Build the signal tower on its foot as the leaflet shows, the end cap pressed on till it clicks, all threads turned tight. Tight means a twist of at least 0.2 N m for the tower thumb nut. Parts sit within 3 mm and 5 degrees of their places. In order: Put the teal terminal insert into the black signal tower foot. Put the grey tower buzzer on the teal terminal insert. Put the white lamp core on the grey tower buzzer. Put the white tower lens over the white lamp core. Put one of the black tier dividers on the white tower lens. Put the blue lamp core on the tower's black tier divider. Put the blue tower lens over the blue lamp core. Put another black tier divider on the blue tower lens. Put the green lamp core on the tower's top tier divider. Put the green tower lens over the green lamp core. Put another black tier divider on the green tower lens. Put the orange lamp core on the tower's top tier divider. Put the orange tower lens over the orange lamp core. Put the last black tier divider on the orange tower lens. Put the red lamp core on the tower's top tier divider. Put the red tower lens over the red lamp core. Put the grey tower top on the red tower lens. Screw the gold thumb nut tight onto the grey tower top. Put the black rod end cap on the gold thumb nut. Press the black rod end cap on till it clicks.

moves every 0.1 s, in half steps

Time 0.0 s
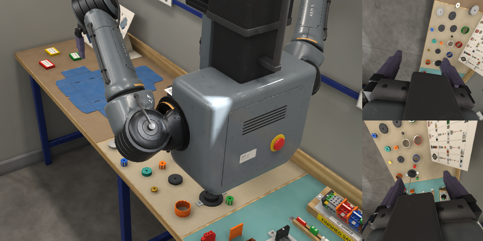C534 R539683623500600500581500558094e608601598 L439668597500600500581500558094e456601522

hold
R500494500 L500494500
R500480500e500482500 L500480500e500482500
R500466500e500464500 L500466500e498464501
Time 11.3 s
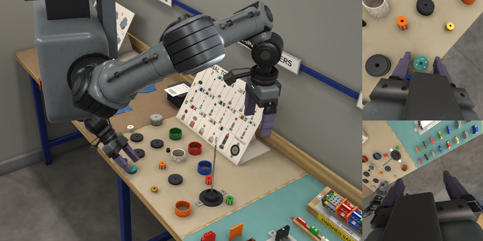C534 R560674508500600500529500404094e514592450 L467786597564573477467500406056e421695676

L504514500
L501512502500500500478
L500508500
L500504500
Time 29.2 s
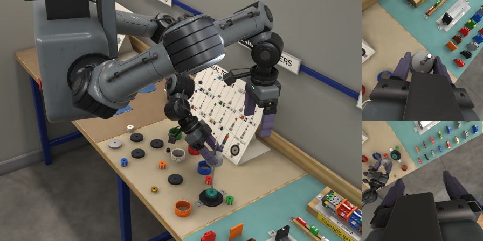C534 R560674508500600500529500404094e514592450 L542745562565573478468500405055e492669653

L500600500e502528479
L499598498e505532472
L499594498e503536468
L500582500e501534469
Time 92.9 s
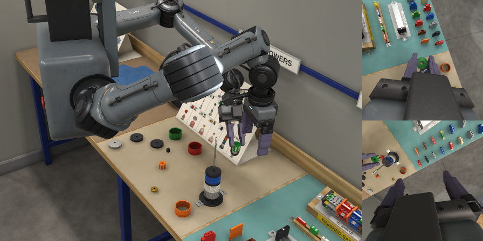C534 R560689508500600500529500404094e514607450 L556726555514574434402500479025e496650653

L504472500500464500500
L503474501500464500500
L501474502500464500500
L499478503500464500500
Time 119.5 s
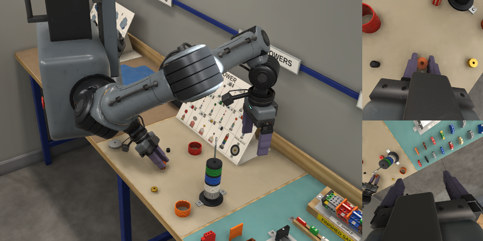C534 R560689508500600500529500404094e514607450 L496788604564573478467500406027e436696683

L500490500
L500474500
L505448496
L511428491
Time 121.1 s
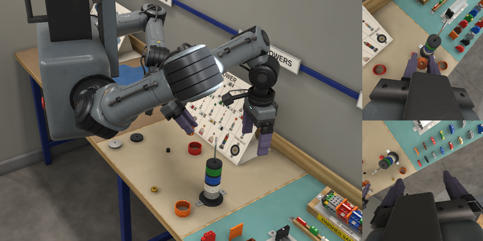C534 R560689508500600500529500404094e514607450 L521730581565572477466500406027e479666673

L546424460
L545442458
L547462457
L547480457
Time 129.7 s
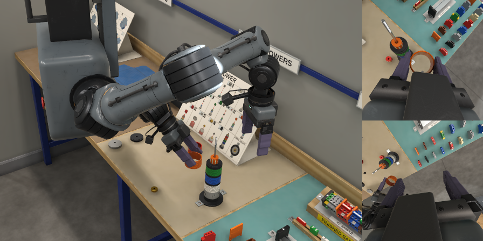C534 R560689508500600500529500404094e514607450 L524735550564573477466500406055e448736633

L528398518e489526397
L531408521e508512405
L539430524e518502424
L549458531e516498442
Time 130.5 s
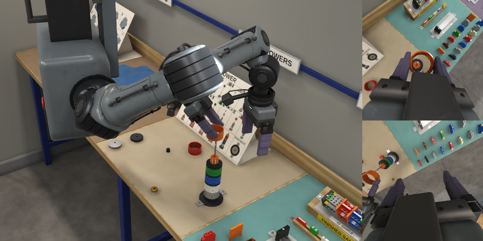C534 R560689508500600500529500404094e514607450 L541718562564573477467500406055e447740603

L513504509e500498496
hold
hold
hold
L500514500
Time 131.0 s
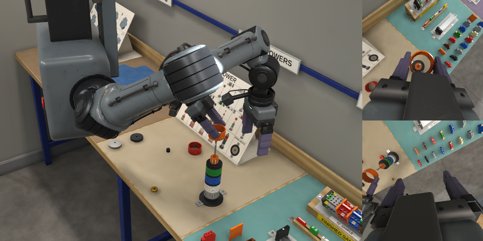C534 R560689508500600500529500404094e514607450 L542718562564573477467500406055e447740603

L501532502
L499558503
L500578500
L497584499
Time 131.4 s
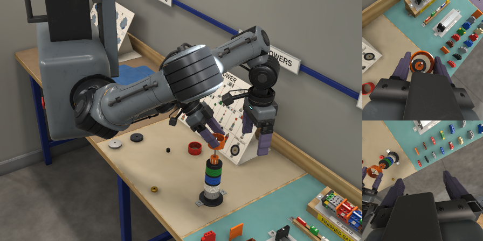C534 R560689508500600500529500404094e514607450 L542730562564573478467500406055e440742607

L497578499
L500562500
L500546500
L499530498
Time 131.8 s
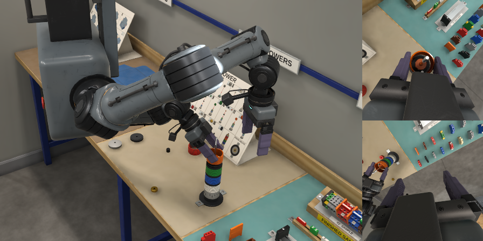C534 R560689508500600500529500404094e514607450 L542744562565573477467500406055e434742613

L500518500500500500513
hold
L500502500
hold
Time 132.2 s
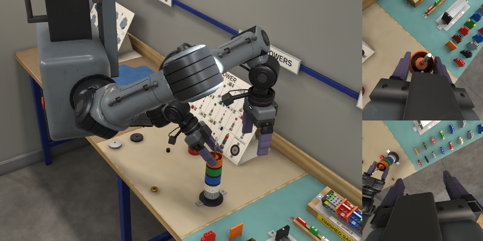C534 R560689508500600500529500404094e514607450 L542746562565573478467500406058e433742614

hold
hold
hold
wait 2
Le509498509
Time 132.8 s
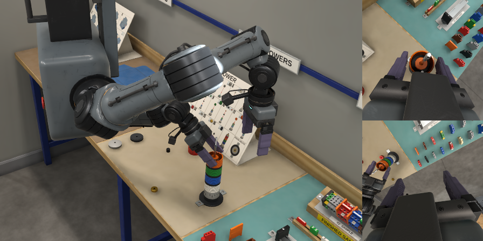C534 R560689508500600500529500404094e514607450 L542746562564573477467500406068e433742614

Le516496521
Le520494526
Le522492525
Le530490533
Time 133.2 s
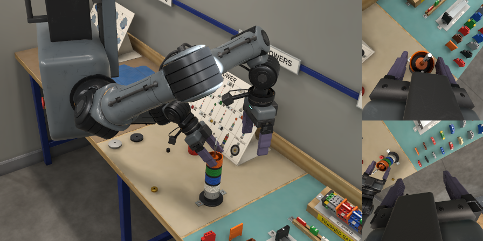C534 R560689508500600500529500404094e514607450 L542746563565573478467500406068e435742617

Le544484550
L500500509501500502505e531486534
L484502503e503496512
L470502507e477504508
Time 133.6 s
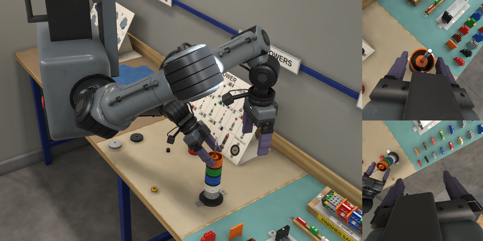C534 R560689508500600500529500404094e514607450 L541746563564573478467500406068e442739626

L446504522500502500500e447508515
L428506535e422504526
L421514549500506500500e399502519
L425522562500510500500e391498505
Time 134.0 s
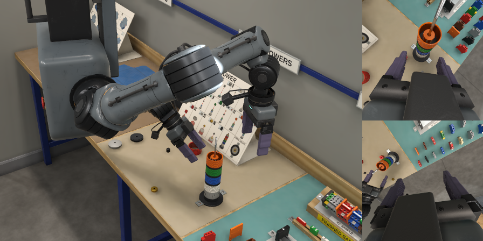C534 R560689508500600500529500404094e514607450 L527748570564573476465500406073e425740630

L432528574500512500500e398492508
L437532579500514500500e413478537
L438534581500514500500e420462560
L440534582501514502500e422452570
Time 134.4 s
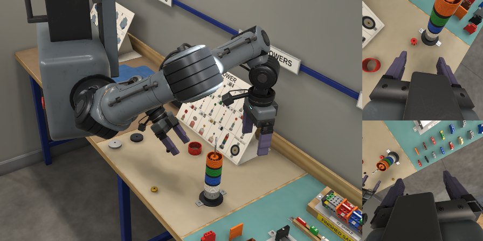C534 R560689508500600500529500404094e514607450 L510755590561573469454500411073e404736638

L442534581501514502500e423444567
L442534581498514501500e421438558
R500500500 L439534580498514501500
L439534580500514500500
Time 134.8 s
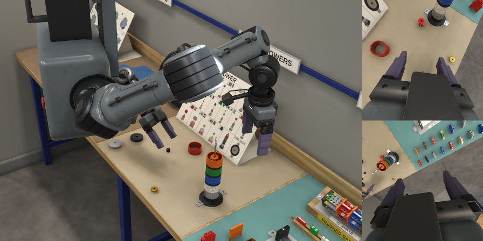C534 R560689508500600500529500404094e514607450 L497763608556573462445499417073e387722651

L441532579500514500500
L441534579500514500500
L440534582500514500500
L440534582500514500500
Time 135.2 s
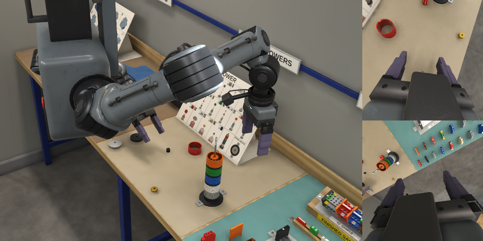C534 R560689508500600500529500404094e514607450 L484770626552573456436499423073e376708657

L439532580500514500500
L440534577500514500500
L447536572500514500500
L454536563500512500500
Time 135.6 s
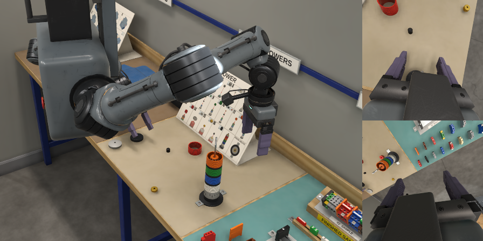C534 R560689508500600500529500404094e514607450 L472778642547573450428500431073e372699662

L465536549500508500500
L474534534500506500500
L483524521502506499500
L492516512
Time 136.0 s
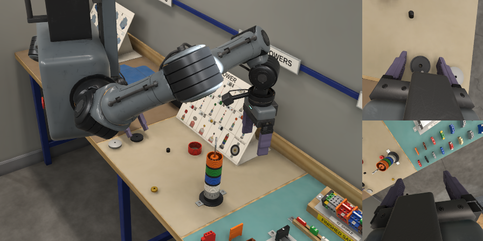C534 R560689508500600500529500404094e514607450 L466784649545573448424500435073e373698664

L498508505
L500502500501500502500
hold
hold
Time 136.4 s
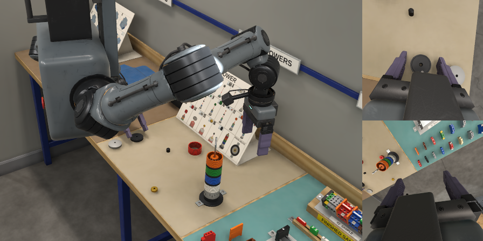C534 R560689508500600500529500404094e514607450 L466785650544573449424500435073e374698665

L498502501500504500500
L498506501500508500500
L498510501500510500500
L497514499498512501500
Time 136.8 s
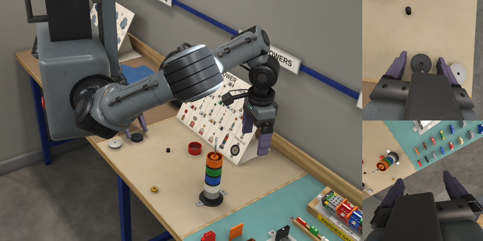C534 R560689508500600500529500404094e514607450 L466787650541573446420500440073e376697667

L498516501500508500500
L501514502500502500478
L499510498
L499506498500500500500
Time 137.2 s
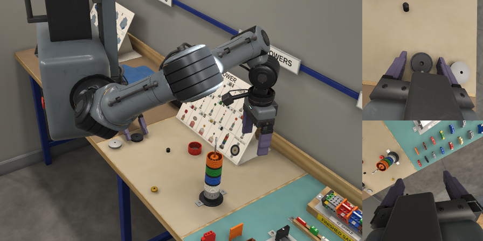C534 R560689508500600500529500404094e514607450 L466789650540573445419500442073e379699668

hold
hold
hold
hold
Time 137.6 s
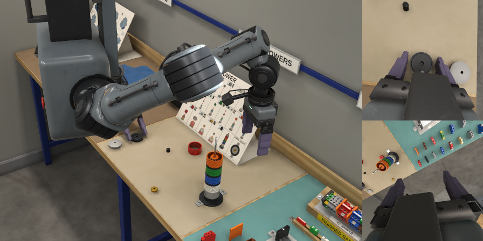C534 R560689508500600500529500404094e514607450 L466790650540573445419500442059e379699668

hold
hold
L500486500
L502470499500500500494
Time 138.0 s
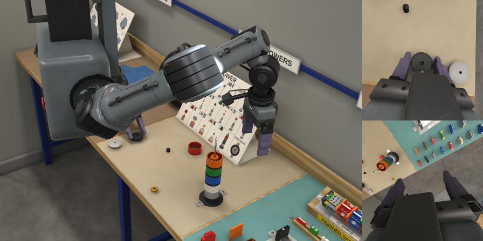C534 R560689508500600500529500404094e514607450 L466787650540573445419500442055e378698668

L507448492
L518430481500498500500
L536428462500494500500
L549434443500490500500
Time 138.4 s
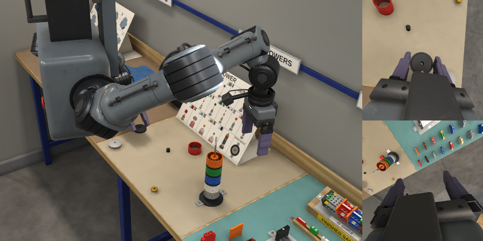C534 R560689508500600500529500404094e514607450 L471773643541574446421500439055e375695667

L557440433499490498500
L561442431499490498500
L562442433500488500500
L562442433500488500500
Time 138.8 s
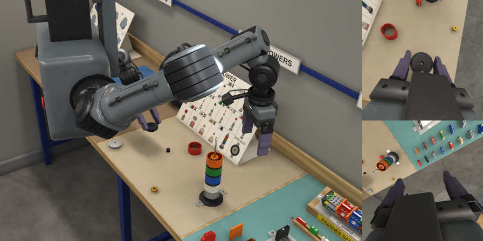C534 R560689508500600500529500404094e514607450 L485760628546574450427500432055e378699667

L560442434498490501500
L560442434498490501500e564530520
L560442434499490498500e576534518
L559442432499490498500e591536518
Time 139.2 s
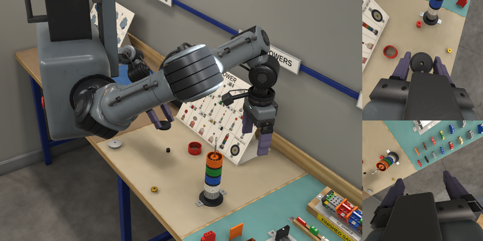C534 R560689508500600500529500404094e514607450 L498747613550573454432500426055e392706672

L558444434500490500500e609540513
L558444434500490500500e626542503
L558444434500490500500e641538492
L559444436500490500500e654530481
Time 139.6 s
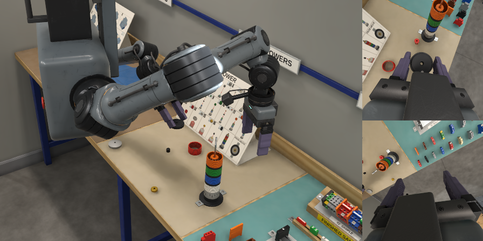C534 R560689508500600500529500404094e514607450 L510735598554573458438500421055e420715672

L556446440500490500500e655510479
L552450444500490500500e648474493
L551452447500492500500e641438507
L551452447500492500500e636416505
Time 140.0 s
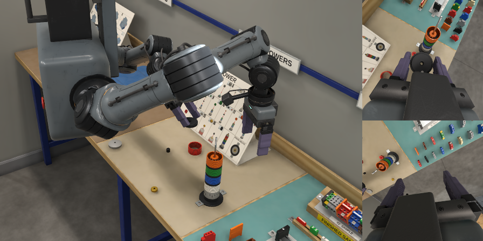C534 R560689508500600500529500404094e514607450 L522724586557573462444500417055e453710670

L550454445498492501500e627406491
L550462445500492500500e613418478
L550474445500492500500e595432466
L545486445e574442465
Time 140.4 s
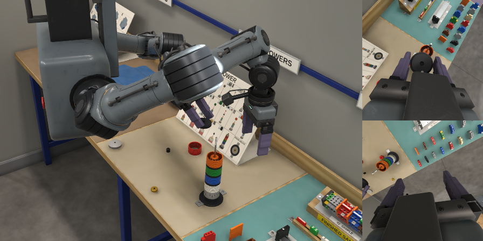C534 R560689508500600500529500404094e514607450 L531718575558573465449500414055e478692665

L542498448500496500500e559450469
L539506456e542462472
L533510461e531472475
L524510471e520480482
